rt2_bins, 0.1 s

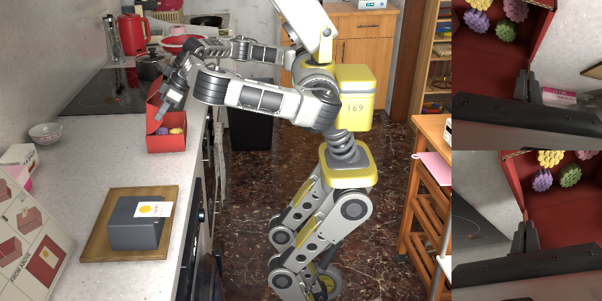R 567 -130 129, 59 8 -80, -14 99 0, 2. L 542 42 129, 59 9 -80, -16 99 0, 2. Base. Camera 174 1309 684, 11 -88 -47, -99 -10 -5

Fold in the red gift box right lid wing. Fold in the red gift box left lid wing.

0 124 127 123 131 111 127 255 124 127 123 131 111 128 254 128 128 128
